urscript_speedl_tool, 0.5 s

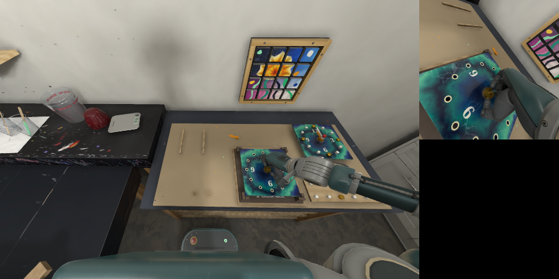R 257 584 255, 0 100 0, -41 0 91, 18, tips 17 24 106, 17 70 107, 6 43 74, -10 41 63, -21 40 58. Base. Head 0 54. Camera 1440, 0 81 59, 100 0 0

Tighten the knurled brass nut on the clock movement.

speedl(in_tool([-0.001, 0.004, -0.001, -0.01, 0.00, -0.50]), a=5)
rq_move(207)
set_thumb([0.000, 0.000, 0.000])
set_index([0.000, 0.000, 0.000])
set_middle([0.000, 0.000, 0.000])
set_ring([0.000, -0.002, 0.005])
set_little([0.000, -0.002, 0.004])
set_base([0.000, 0.000, 0.000])
set_head([0.00, 0.00])
